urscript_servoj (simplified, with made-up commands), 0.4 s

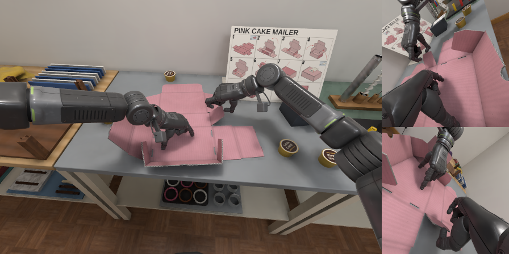R joints 77 34 -62 67 101 -60 -63, 646 -142 814, 24 13 -96, 17 97 18, 23, tips 17 21 105, 16 75 108, 7 43 75, -10 40 66, -21 39 59. L joints 108 26 -120 93 97 -26 1, 535 15 772, 1 -2 -100, -47 88 -2, 74, tips 14 16 121, 15 -103 124, 6 -44 74, -9 -40 66, -21 -39 59. Torso joints 185. Base. Head -3 39. Camera 154 -5 1265, 67 -4 -74, -5 -100 1
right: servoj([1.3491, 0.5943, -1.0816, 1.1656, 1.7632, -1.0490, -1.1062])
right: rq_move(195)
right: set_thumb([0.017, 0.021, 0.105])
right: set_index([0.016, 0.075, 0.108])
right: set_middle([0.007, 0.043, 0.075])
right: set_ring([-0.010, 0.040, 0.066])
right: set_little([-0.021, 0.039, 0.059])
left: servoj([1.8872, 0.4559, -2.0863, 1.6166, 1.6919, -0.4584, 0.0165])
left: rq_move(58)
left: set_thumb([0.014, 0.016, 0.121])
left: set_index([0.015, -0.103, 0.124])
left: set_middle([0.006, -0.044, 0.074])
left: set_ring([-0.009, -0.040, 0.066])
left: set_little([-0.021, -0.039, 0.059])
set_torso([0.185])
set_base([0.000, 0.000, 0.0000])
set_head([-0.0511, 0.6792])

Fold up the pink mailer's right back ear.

right: servoj([1.3652, 0.5563, -1.0701, 1.0072, 1.8192, -1.1780, -1.2167])
right: rq_move(189)
right: set_thumb([0.017, 0.019, 0.106])
right: set_little([-0.021, 0.039, 0.060])
left: servoj([1.8620, 0.4472, -2.1002, 1.6014, 1.6861, -0.4558, 0.0051])
left: rq_move(97)
left: set_thumb([0.012, 0.008, 0.123])
left: set_index([0.016, -0.091, 0.127])
left: set_little([-0.021, -0.039, 0.060])
set_torso([0.183])
set_base([0.000, 0.000, 0.0007])
